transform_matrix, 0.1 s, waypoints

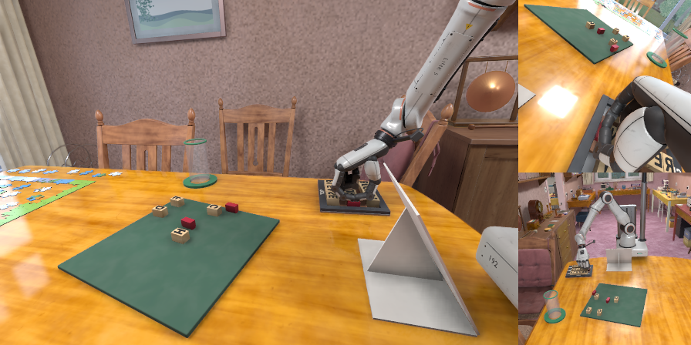R 366 -354 19, -2 16 -99, 100 6 -1, 0, tips 26 56 149, 27 74 151, 10 61 93, -14 58 83, -30 57 75. Base. Camera 471 361 376, 23 -91 -35, -97 -23 -4
matrix: -0.056 0.998 -0.015 0.366 0.985 0.057 0.161 -0.354 0.162 -0.006 -0.987 0.019; gripper: 0.000; thumb: 0.026 0.056 0.149; index: 0.027 0.074 0.151; middle: 0.010 0.061 0.093; ring: -0.014 0.058 0.083; little: -0.030 0.057 0.075
base: 0.000 0.000 0.000

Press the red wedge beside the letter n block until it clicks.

matrix: -0.060 0.998 -0.017 0.366 0.984 0.062 0.166 -0.352 0.167 -0.007 -0.986 0.017; gripper: 0.001; thumb: 0.024 0.052 0.154; index: 0.026 0.081 0.155; middle: 0.010 0.061 0.096; ring: -0.014 0.057 0.086; little: -0.029 0.056 0.081
base: 0.001 0.000 0.000
